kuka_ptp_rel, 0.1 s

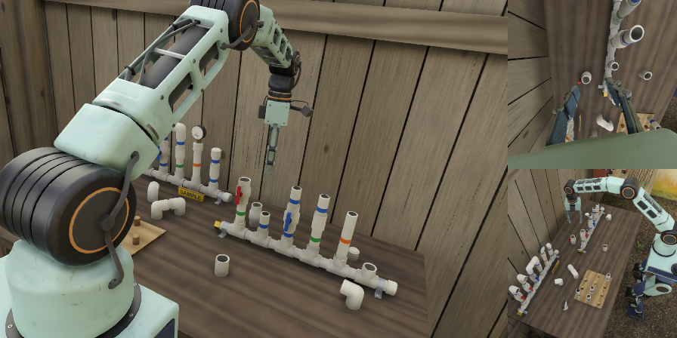R joints 2 47 6 61 -5 73 73, 658 4 232, -1 -1 -100, -94 -35 2, 62. Torso joints 394. Base. Camera -177 -302 564, 85 36 -37, 43 -89 12

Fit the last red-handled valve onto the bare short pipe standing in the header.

PTP_REL {A1 -0.78, A2 1.17, A3 -0.79, A4 -1.10, A5 0.64, A6 0.14, A7 3.74}
